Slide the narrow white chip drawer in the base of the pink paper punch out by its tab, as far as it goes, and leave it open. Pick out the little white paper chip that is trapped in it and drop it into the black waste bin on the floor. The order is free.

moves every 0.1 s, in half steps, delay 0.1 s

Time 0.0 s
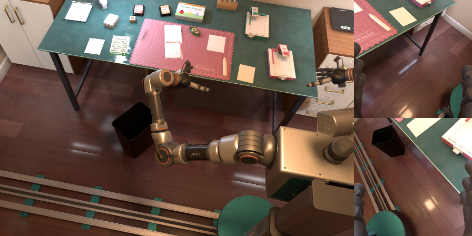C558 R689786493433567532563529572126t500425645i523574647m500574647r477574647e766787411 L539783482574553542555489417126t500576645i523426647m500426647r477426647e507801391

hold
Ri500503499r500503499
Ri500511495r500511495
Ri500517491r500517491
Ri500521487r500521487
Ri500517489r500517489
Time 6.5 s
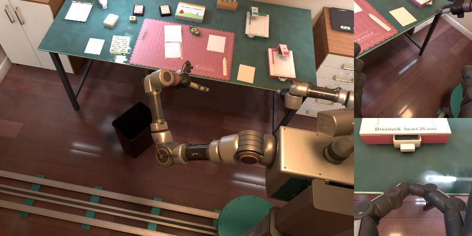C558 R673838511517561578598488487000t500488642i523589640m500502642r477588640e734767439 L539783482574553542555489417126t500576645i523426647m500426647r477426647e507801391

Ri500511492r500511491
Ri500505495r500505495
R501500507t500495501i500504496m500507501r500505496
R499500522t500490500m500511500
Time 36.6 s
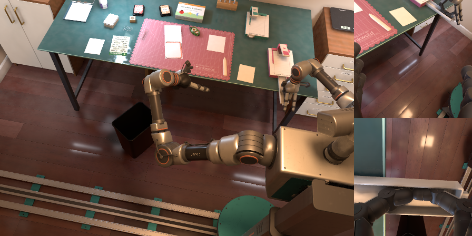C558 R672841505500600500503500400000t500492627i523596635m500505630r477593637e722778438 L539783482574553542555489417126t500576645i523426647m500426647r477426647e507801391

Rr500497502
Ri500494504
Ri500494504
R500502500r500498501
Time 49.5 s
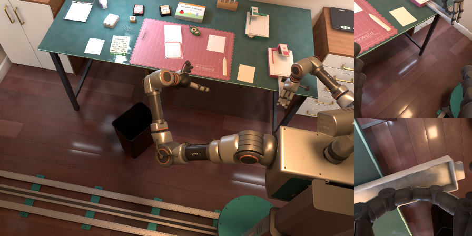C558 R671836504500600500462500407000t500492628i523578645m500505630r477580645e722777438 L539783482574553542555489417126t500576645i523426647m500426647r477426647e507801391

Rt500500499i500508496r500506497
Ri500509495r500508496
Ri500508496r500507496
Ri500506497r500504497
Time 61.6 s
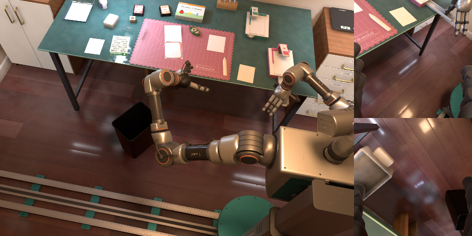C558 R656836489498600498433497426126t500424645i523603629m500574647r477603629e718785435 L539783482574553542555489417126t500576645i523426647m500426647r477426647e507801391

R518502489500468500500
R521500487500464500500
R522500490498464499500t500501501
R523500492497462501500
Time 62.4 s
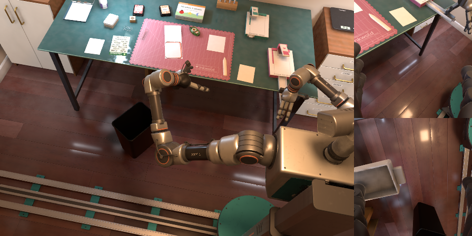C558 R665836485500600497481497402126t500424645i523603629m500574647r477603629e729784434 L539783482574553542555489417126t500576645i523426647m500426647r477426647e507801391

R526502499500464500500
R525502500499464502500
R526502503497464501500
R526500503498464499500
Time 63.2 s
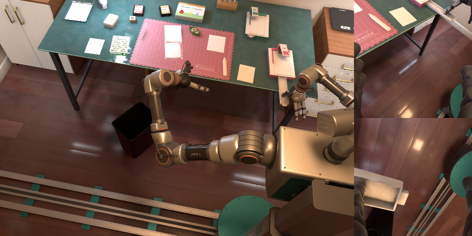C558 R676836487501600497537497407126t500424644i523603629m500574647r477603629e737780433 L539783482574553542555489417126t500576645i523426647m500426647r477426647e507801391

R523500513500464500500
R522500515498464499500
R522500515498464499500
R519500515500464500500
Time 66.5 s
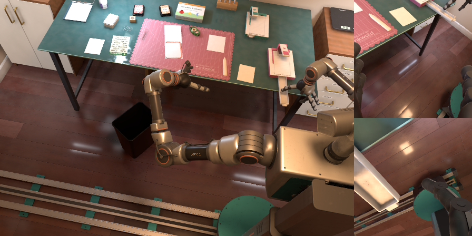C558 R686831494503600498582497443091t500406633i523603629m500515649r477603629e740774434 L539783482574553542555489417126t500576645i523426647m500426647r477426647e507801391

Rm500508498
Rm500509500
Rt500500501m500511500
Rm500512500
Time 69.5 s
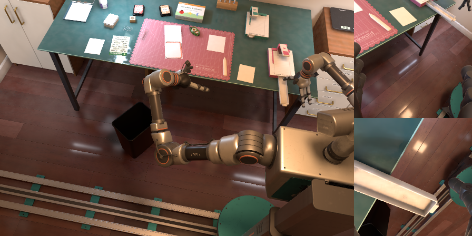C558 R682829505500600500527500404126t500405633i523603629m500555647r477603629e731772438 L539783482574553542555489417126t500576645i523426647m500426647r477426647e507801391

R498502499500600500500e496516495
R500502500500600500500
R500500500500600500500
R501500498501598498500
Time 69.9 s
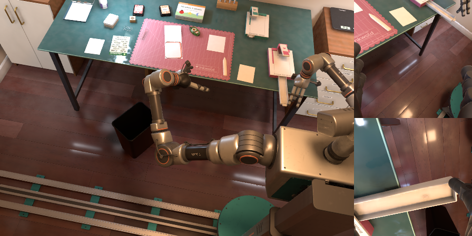C558 R682830505500600500453500412126t500405633i523603629m500555647r477603629e730775437 L539783482574553542555489417126t500576645i523426647m500426647r477426647e507801391

R500500500501598498500
R500500500500598500500
R500500500500588500500
R500500500500572500500
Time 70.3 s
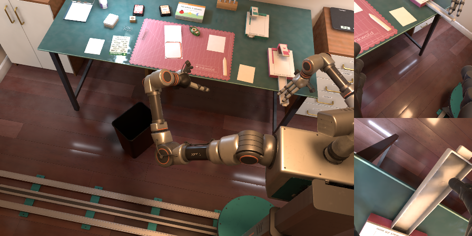C558 R682830505500600500405500468126t500405633i523603629m500555647r477603629e729777437 L539783482574553542555489417126t500576645i523426647m500426647r477426647e507801391

R500500500500542500500
hold
hold
R499512502500490500500
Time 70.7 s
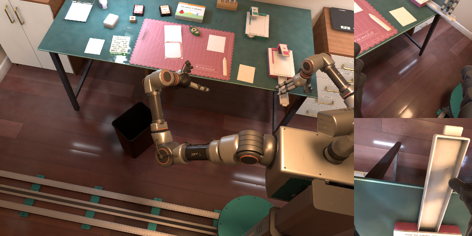C558 R682830505500600500400500493126t500405633i523603629m500555647r477603629e729777437 L539783482574553542555489417126t500576645i523426647m500426647r477426647e507801391

R499524506500480500500
R498526508500478500500
R497524510500478500500
R497518505500486500500
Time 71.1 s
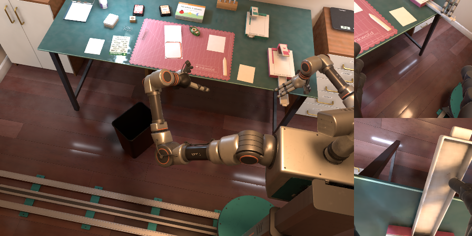C558 R681834506500600500402500480126t500405633i523603629m500555647r477603629e727778437 L539783482574553542555489417126t500576645i523426647m500426647r477426647e507801391

R499512502
hold
hold
hold
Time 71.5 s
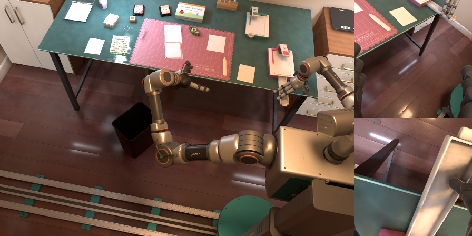C558 R681836507500600500403500476126t500405633i523603629m500555647r477603629e726778437 L539783482574553542555489417126t500576645i523426647m500426647r477426647e507801391

R500502500
hold
R500502500
hold
Rm500501500
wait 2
R504502500
R506500501m500502501
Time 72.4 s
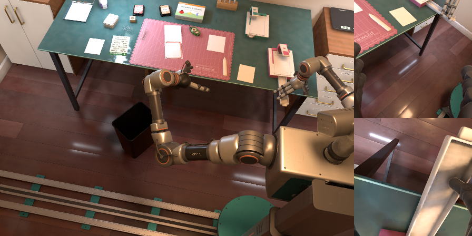C558 R682837507500600500403500476126t500405633i523603629m500557646r477603629e727778437 L539783482574553542555489417126t500576645i523426647m500426647r477426647e507801391

R506500501
R506500501m500498501
R506502501m500495500
R505502503500498500500m500493500
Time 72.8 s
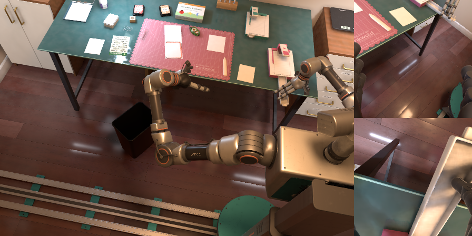C558 R683837507500600500403500476126t500405633i523603629m500558647r477603629e727778437 L539783482574553542555489417126t500576645i523426647m500426647r477426647e507801391

R502502508500484500500m500493500
R498500515500470500500m500493499
R495500518501464498500
R492502518501464498500m500499500
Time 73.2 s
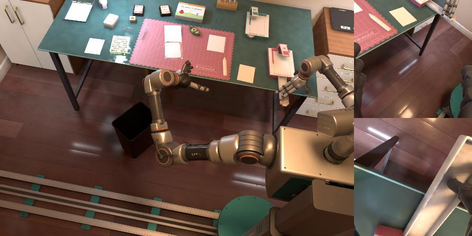C558 R683837510500600500409500458126t500405633i523603629m500551646r477603629e725776438 L539783482574553542555489417126t500576645i523426647m500426647r477426647e507801391

R491500516500464500500m500505501
R491500516500464500500m500507501
R490500517501464498500m500507501
R492500514503468499500m500505500
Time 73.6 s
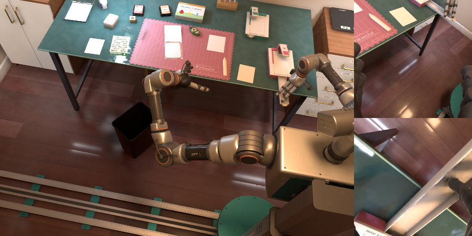C558 R681837513500600499424500435126t500405633i523603629m500556647r477603629e719773440 L539783482574553542555489417126t500576645i523426647m500426647r477426647e507801391

R493502508502480501500
Rm500500499
Rm500497499
Rm500496499
R500500500m500494499
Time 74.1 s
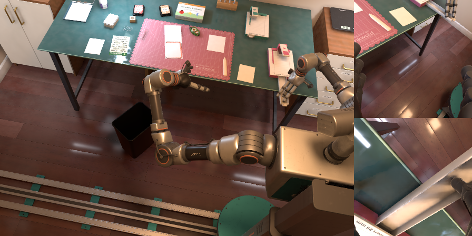C558 R680837514500600500430500428126t500405633i523603629m500556646r477603629e718772440 L539783482574553542555489417126t500576645i523426647m500426647r477426647e507801391

R498496499m500494500
R498490499500498500500m500499501
R500474500500484500500m500502501
R497460498500470500500m500503501
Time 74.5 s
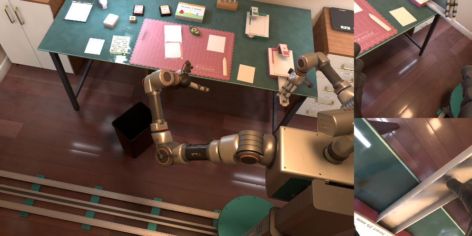C558 R680834514500600500434500425126t500405633i523603629m500554646r477603629e719771441 L539783482574553542555489417126t500576645i523426647m500426647r477426647e507801391

R465470485500466500500m500502500e491500504
R431490472500464500500
R414500465500464500500
R418500467498460499500
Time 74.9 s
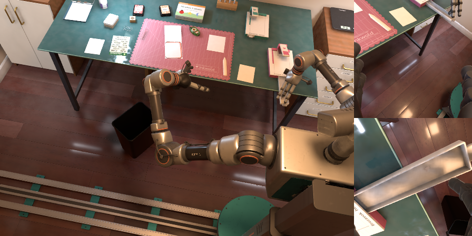C558 R667830509500600500457500410126t500405633i523603629m500555647r477603629e715772441 L539783482574553542555489417126t500576645i523426647m500426647r477426647e507801391

R452500480498436499500
R483498493500412500500
R500500500499404502500
R502500501499402502500
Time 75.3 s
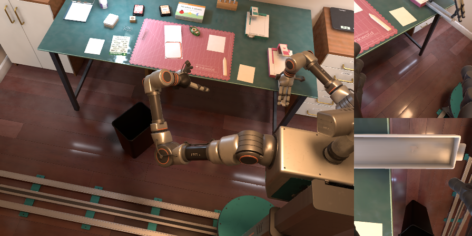C558 R661830506500600500516499401126t500405633i523603629m500555646r477603629e712771441 L539783482574553542555489417126t500576645i523426647m500426647r477426647e507801391

R499500502500400500500
R500500500502400501500
R500500500500402500500
R502500501500406500500
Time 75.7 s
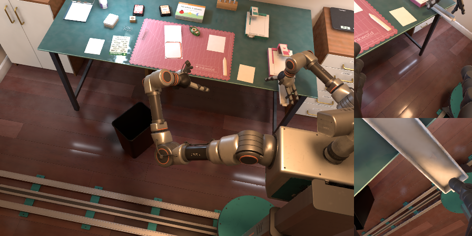C558 R661830506500600500580500440126t500405633i523603629m500555646r477603629e713769442 L539783482574553542555489417126t500576645i523426647m500426647r477426647e507801391

R500500500499416502500
R500500500500430500500
R500500500500458500500
hold
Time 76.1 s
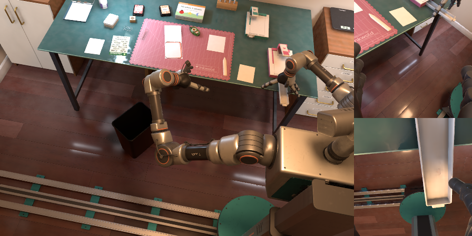C558 R661830506500600500599500487126t500405633i523603629m500555646r477603629e713768442 L539783482574553542555489417126t500576645i523426647m500426647r477426647e507801391

hold
hold
Rm500489500
hold
hold
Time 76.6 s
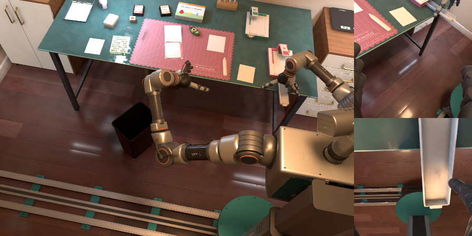C558 R661830506500600500599500487126t500405633i523603629m500551647r477603629e713768442 L539783482574553542555489417126t500576645i523426647m500426647r477426647e507801391

hold
hold
hold
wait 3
R500510500
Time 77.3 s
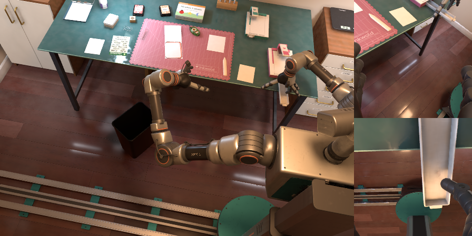C558 R661830506500600500599500487122t500405633i523603629m500545646r477603629e713768442 L539783482574553542555489417126t500576645i523426647m500426647r477426647e507801391

R500520500
R502524501
R502522501
R500518500
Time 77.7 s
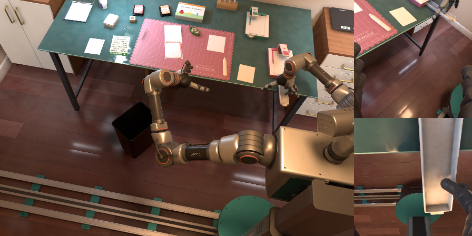C558 R661835507500600499599500487122t500405633i523603629m500545646r477603629e712770441 L539783482574553542555489417126t500576645i523426647m500426647r477426647e507801391

R500512500
hold
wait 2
R498500499
R497502501
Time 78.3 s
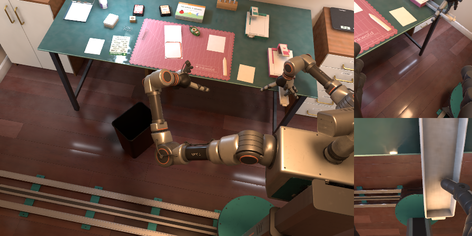C558 R661836507500600500599500487122t500405633i523603629m500545646r477603629e712771441 L539783482574553542555489417126t500576645i523426647m500426647r477426647e507801391

R495502502
R494500499500496500500
R494500494500484500500m500499500e503510495
R495500488500470500500
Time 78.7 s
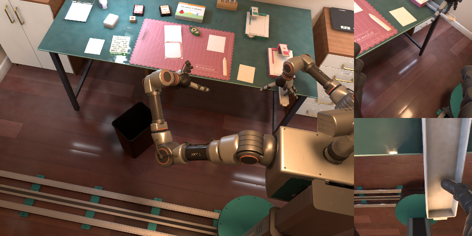C558 R660836506500600500600500490122t500405633i523603629m500545646r477603629e711772441 L539783482574553542555489417126t500576645i523426647m500426647r477426647e507801391

R499500486500464500500
R499500486500464500500
R501500487500464500500
R502500485500464500500
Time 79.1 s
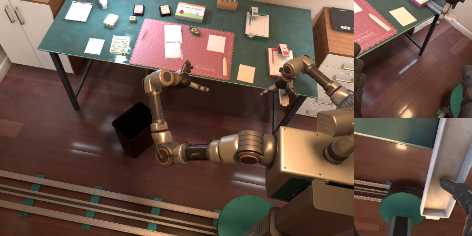C558 R660836503500600500599500517121t500405633i523603629m500544646r477603629e714773441 L539783482574553542555489417126t500576645i523426647m500426647r477426647e507801391

R502500485499464502500
R503500486499464502500
R503500486500464500500
R505502487500468500500
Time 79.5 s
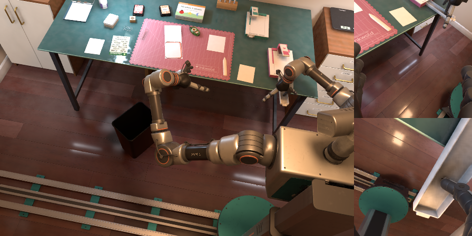C558 R660836500500600500590500544121t500405633i523603629m500544646r477603629e718773440 L539783482574553542555489417126t500576645i523426647m500426647r477426647e507801391

R502502492500480500500
hold
Rm500500501
hold
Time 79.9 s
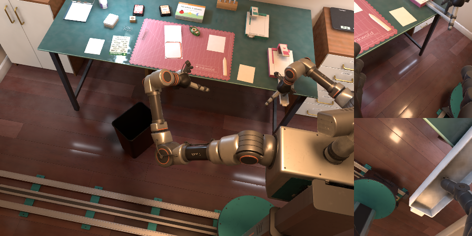C558 R661836499500600500584499555122t500405633i523603629m500545647r477603629e719773440 L539783482574553542555489417126t500576645i523426647m500426647r477426647e507801391

R500500500m500499501
R502500501
R505500503m500498500
R505500503
R502502504m500500499
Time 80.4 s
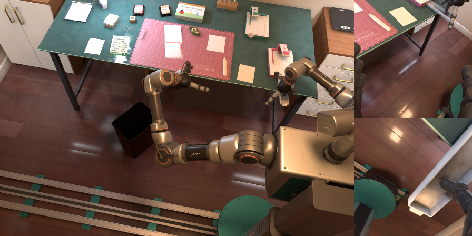C558 R661836499500600500584500554120t500405633i523603629m500543647r477603629e720773440 L539783482574553542555489417126t500576645i523426647m500426647r477426647e507801391

R500502504m500501499
Rm500503499
R496502500m500504500
R496502500
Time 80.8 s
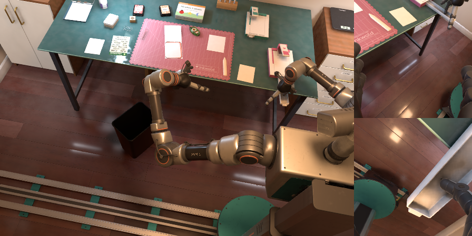C558 R661837499500600500584500554122t500405633i523603629m500545646r477603629e719773440 L539783482574553542555489417126t500576645i523426647m500426647r477426647e507801391

R497500498500494500500
R500500496500484500500m500499501
R503502495499478502500m500498501
R503502495499476502500m500496501
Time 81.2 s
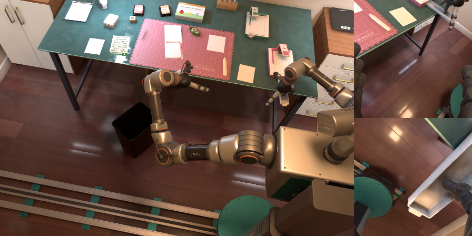C558 R661836499500600500578500563123t500405633i523603629m500546647r477603629e720773440 L539783482574553542555489417126t500576645i523426647m500426647r477426647e507801391

R502502492498474499500m500495501
R504502493498474499500m500493501
R504502493499476502500m500493500
R504502493499476502500m500494500
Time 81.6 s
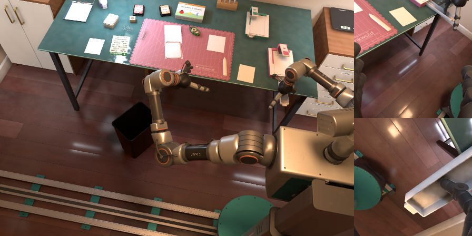C558 R661836497500600500565500576119t500406633i523603629m500542647r477603629e721773440 L539783482574553542555489417126t500576645i523426647m500426647r477426647e507801391

R506504494500476500500m500497499
R506502494500476500500m500501499
R503502495497482501500m500505499
Rm500510499
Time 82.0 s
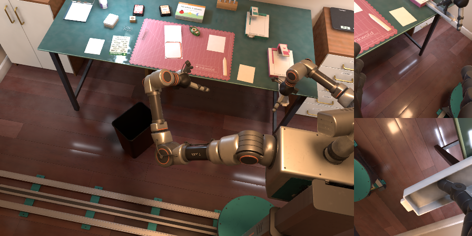C558 R662837496500600500551500586118t500405633i523603629m500541646r477603629e723773439 L539783482574553542555489417126t500576645i523426647m500426647r477426647e507801391

R501500498500498500500m500512499
Rm500512500
R502500501m500501501
Rm500495501
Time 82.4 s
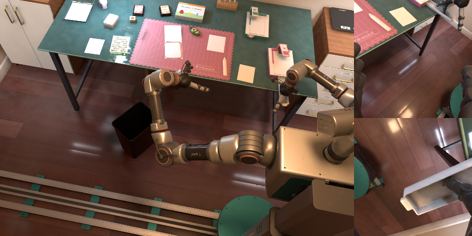C558 R663837496500600500550500587126t500406633i523603629m500553646r477603629e724773439 L539783482574553542555489417126t500576645i523426647m500426647r477426647e507801391

R500496500m500492501
R500492500500498500500m500492500
R504488498500490500500m500496500
R506486497500482500500
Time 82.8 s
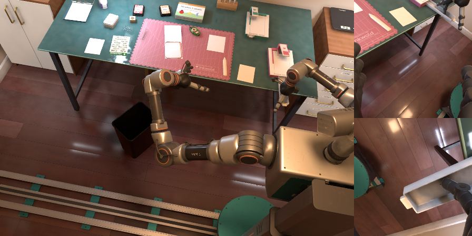C558 R663835495500600500547500588121t500405633i523603629m500544646r477603629e724772439 L539783482574553542555489417126t500576645i523426647m500426647r477426647e507801391

R509486496500478500500
R511488497500476500500
R510492499500480500500
hold
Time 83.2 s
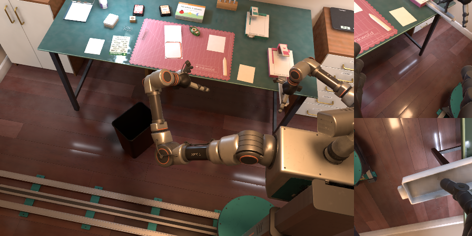C558 R665832495500600500532500595121t500405633i523603629m500544646r477603629e727770439 L539783482574553542555489417126t500576645i523426647m500426647r477426647e507801391

hold
R501502498
R503510495500496500500
R506518490500492500500
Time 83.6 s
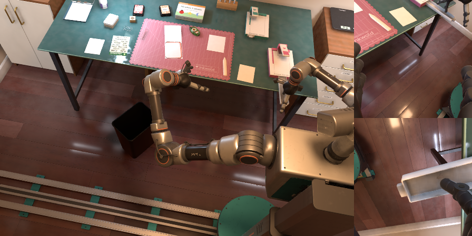C558 R666833494500600500530500595121t500405633i523603629m500544646r477603629e728771439 L539783482574553542555489417126t500576645i523426647m500426647r477426647e507801391

R505518491
R502512497
R500508500
hold
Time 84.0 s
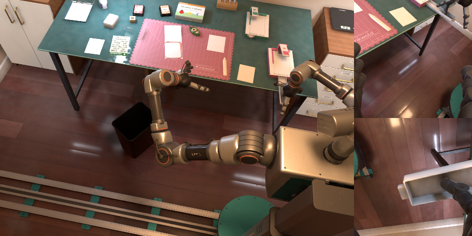C558 R666836493500600500528500596121t500405633i523603629m500544646r477603629e729772438 L539783482574553542555489417126t500576645i523426647m500426647r477426647e507801391

R503502499500498500500
R507500499500496500500
R509500500500496500500
R509500500500496500500
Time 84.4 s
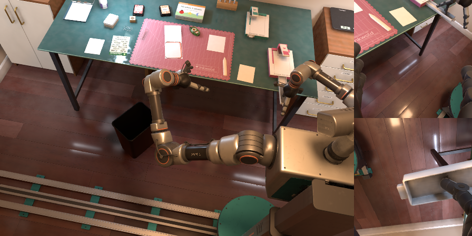C558 R667836493500600500526500597121t500405633i523603629m500544646r477603629e729772438 L539783482574553542555489417126t500576645i523426647m500426647r477426647e507801391

R504496500
R499488502
R495470504500512500500
R492456507498522499500e490486506
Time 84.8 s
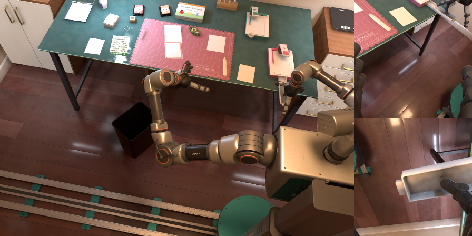C558 R668833494500600500528500596121t500405633i523603629m500544646r477603629e730771439 L539783482574553542555489417126t500576645i523426647m500426647r477426647e507801391

R493468505
R496488502500504500500
hold
hold
